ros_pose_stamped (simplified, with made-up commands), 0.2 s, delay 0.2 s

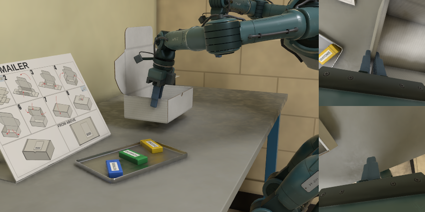R 416 -121 233, -1 -8 -100, -19 -98 8, 0. L 523 263 107, 21 -1 -98, -1 -100 0, 9. Base. Camera -1 1455 416, 38 -89 -24, -92 -39 0
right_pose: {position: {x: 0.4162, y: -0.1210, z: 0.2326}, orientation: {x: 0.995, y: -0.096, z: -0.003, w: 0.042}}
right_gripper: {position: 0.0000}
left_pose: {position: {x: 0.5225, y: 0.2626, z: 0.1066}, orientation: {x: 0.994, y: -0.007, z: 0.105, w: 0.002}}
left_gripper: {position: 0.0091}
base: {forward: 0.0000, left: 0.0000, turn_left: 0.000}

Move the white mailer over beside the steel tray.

right_pose: {position: {x: 0.4162, y: -0.1209, z: 0.2326}, orientation: {x: 0.995, y: -0.096, z: -0.002, w: 0.042}}
left_pose: {position: {x: 0.5353, y: 0.2835, z: 0.0678}, orientation: {x: 0.994, y: 0.001, z: 0.105, w: 0.001}}
left_gripper: {position: 0.0000}
base: {forward: -0.0002, left: -0.0001, turn_left: 0.000}
